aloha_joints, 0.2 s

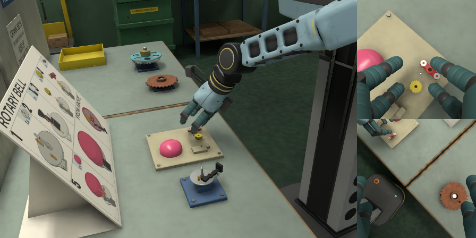R joints -10 95 40 141 -71 79 -72, 359 -218 336, 34 27 -90, 62 -79 0, 112, tips 19 -66 131, 19 66 131, -19 66 131, -19 -66 131. L joints 87 37 -117 106 -116 32 -65, 478 27 63, 29 -46 -84, -84 -54 1, 31, tips 19 24 131, 19 -23 131, -19 -23 131, -19 23 131. Torso joints 723. Base. Camera 782 702 480, -31 -82 -48, -92 39 -6
[1.524, 0.637, -2.035, 1.850, -2.016, 0.563, -1.127, 0.28, 0.019, 0.024, 0.131, 0.019, -0.023, 0.131, -0.019, -0.023, 0.131, -0.019, 0.023, 0.131, -0.173, 1.666, 0.692, 2.463, -1.241, 1.382, -1.251, 1.00, 0.019, -0.066, 0.131, 0.019, 0.066, 0.131, -0.019, 0.066, 0.131, -0.019, -0.066, 0.131, 0.723, 0.000, 0.000, 0.000]

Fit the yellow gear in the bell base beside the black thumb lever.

[1.482, 0.618, -2.040, 1.809, -2.052, 0.539, -1.119, 0.28, 0.019, 0.024, 0.131, 0.019, -0.023, 0.131, -0.019, -0.022, 0.131, -0.019, 0.023, 0.131, -0.174, 1.666, 0.692, 2.462, -1.241, 1.382, -1.251, 1.00, 0.019, -0.066, 0.131, 0.019, 0.066, 0.131, -0.019, 0.066, 0.131, -0.019, -0.066, 0.131, 0.723, 0.000, 0.000, 0.000]
